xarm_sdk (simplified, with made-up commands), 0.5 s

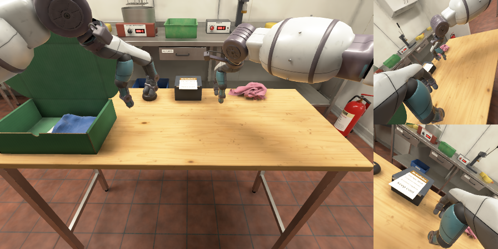R 944 -139 50, -5 0 -100, 100 -1 -5, 49, tips 21 24 153, 30 94 155, 6 93 154. L 723 132 167, 0 0 -100, -82 57 -1, 56, tips 22 -20 153, 30 -96 155, 6 -96 154. Base. Head 0 37. Camera 262 0 413, 80 0 -60, 0 -100 0
right.set_servo_cartesian([943.5, -138.7, 50.3, -176.9, -0.3, 89.7])
right.set_gripper_position(352)
right.move_thumb(20.9, 23.7, 152.7)
right.move_index(30.0, 93.9, 154.7)
right.move_middle(5.9, 92.7, 154.3)
left.set_servo_cartesian([723.3, 132.3, 166.7, -179.6, 0.0, -124.8])
left.set_gripper_position(401)
left.move_thumb(21.5, -19.6, 153.1)
left.move_index(30.1, -96.3, 154.7)
left.move_middle(5.7, -96.2, 154.2)
base.move(0.0, 0.0, 0.0)
head.move(0.0, 37.2)

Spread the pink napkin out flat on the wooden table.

right.set_servo_cartesian([986.2, -189.1, 77.3, -179.2, -0.3, 89.7])
right.set_gripper_position(355)
right.move_thumb(21.1, 23.4, 152.7)
right.move_index(29.9, 93.3, 154.7)
right.move_middle(6.0, 92.8, 154.3)
left.set_servo_cartesian([723.4, 132.0, 166.3, -179.7, 0.0, -124.8])
left.move_thumb(21.4, -19.8, 153.1)
left.move_index(30.2, -96.2, 154.8)
left.move_middle(5.8, -96.2, 154.0)
